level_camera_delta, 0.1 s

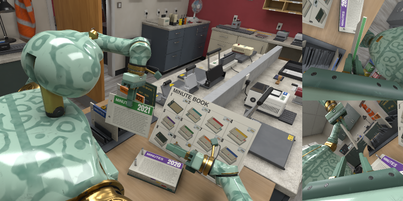R 117 531 570, -88 -9 46, 32 60 73, 40. L -46 434 699, -12 96 -25, -41 -28 -87, 7. Base. Camera 715, 4 51 86, 100 -8 0

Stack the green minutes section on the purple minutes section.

R482485511521499494500 L530502462495494503493 B500500500
